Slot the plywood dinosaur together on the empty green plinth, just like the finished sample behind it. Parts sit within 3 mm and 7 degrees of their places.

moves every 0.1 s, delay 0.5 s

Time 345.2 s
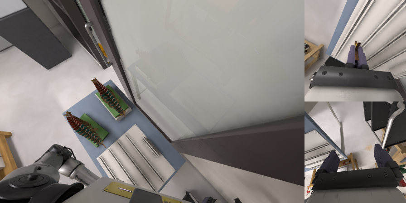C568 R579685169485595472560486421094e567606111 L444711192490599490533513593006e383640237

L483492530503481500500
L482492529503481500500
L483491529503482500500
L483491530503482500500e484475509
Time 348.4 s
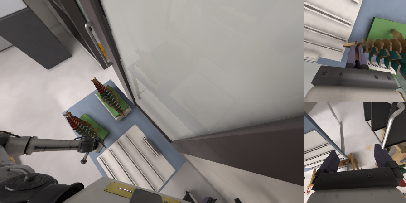C568 R579685169485595472560486421094e567606111 L411706251500600500419500558006e354601248

hold
L500500500500500500510
L500500500500500500507
hold
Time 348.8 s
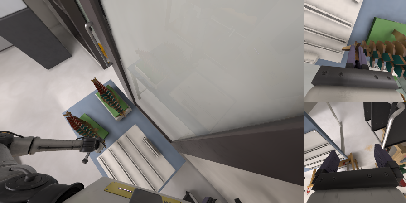C568 R579685169485595472560486421094e567606111 L411709251500600500419500558006e355603248

hold
L500499500
L500495500
L501489499
L501479499
L501468499
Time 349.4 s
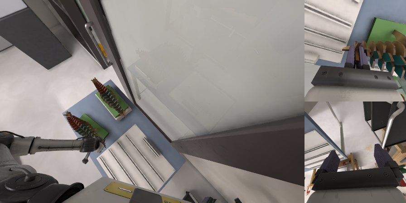C568 R579685169485595472560486421094e567606111 L411709251500600500419500558016e355603248

L502458498
L506454494500500500534
L519463482
L531476470
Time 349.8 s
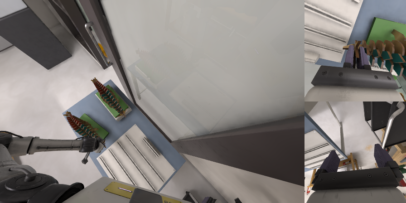C568 R579685169485595472560486421094e567606111 L411707251500600500419500558013e355601248

L538486463
L538490462e513537496
L534492466
L529493473
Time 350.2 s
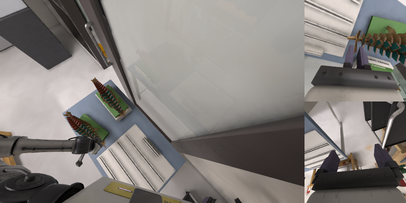C568 R579685169485595472560486421094e567606111 L412691250500600500419500558013e351591248

L520495480
L513497488
L506499495
hold
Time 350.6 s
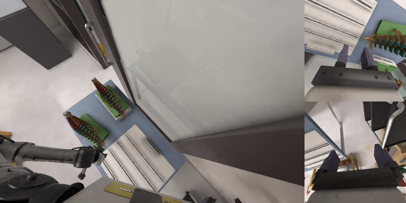C568 R579685169485595472560486421094e567606111 L426683236500600500419500558041e354600246

hold
L499500500
hold
hold
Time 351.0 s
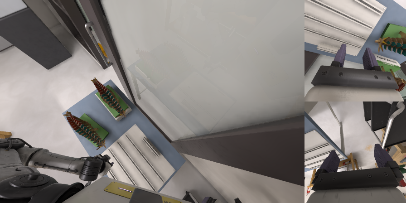C568 R579685169486595472560486421094e567606111 L436680227500600500419500558047e359612243

hold
hold
hold
hold
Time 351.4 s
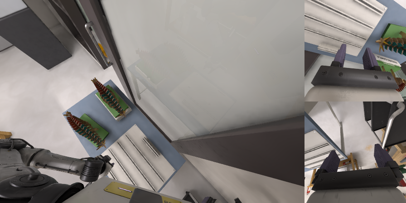C568 R579685169485595472560486421094e567606111 L436680226500600500419500558047e359612243

hold
hold
hold
hold
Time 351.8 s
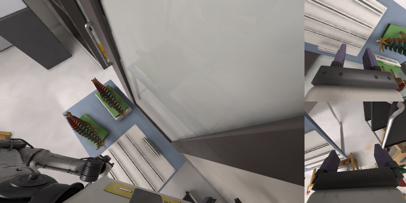C568 R579685169485595472560486421094e567606111 L436680226500600500419500558047e359612243

done
